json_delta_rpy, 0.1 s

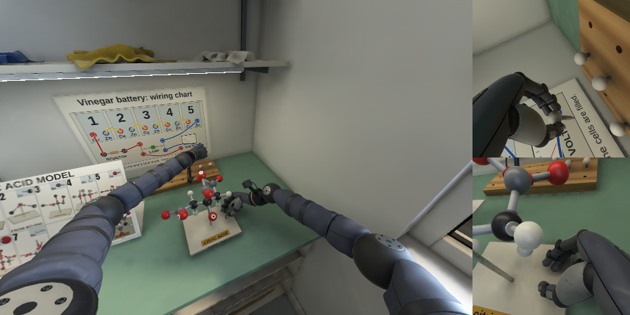R 511 231 36, -57 45 -68, 72 68 -15, 22, tips 15 28 124, 24 65 125, 6 65 125, -10 41 66, -22 39 60. L 751 521 127, 61 72 -33, -76 65 3, 15, tips 15 -32 125, 24 -61 125, 6 -62 125, -10 -42 58, -22 -41 53. Base. Head 22 33. Camera 129 31 590, 78 31 -54, 37 -93 0

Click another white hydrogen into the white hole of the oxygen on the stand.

{"right": {"grip": 0.33}, "left": {"position": {"x": 1.0, "y": -15.3, "z": 3.9}, "rotation": {"roll": 4.7, "pitch": 0.9, "yaw": -4.6}, "grip": 0.00}}
